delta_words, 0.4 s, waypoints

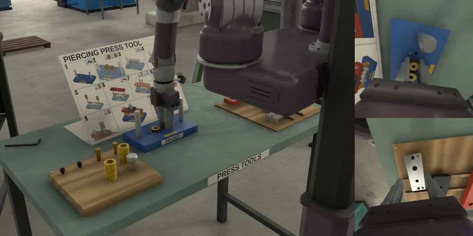R 358 556 1315, -1 100 0, -69 -1 72, 58. L -49 583 1225, 0 100 0, 65 0 -76, 23. Base. Camera 594, -1 42 91, 100 2 0

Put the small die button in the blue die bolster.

R left 2 tipaway 0 L up 2 tipaway 0 close 23 B500500500
